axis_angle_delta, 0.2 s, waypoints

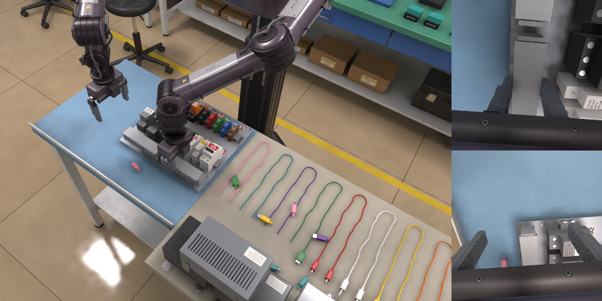R 537 -215 932, 0 0 -100, -100 0 0, 110. L 540 54 854, 1 0 -100, -100 1 -1, 36. Base. Camera 1030 536 1813, -51 -32 -80, -57 82 4

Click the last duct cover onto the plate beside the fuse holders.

right position: 0.3 0.0 -0.1; rotation: -0.18 0.96 0.22 0.1; gripper: 11.0
left position: 0.0 0.0 -0.4; gripper: 0.0
base: 0.0 0.0 0.0
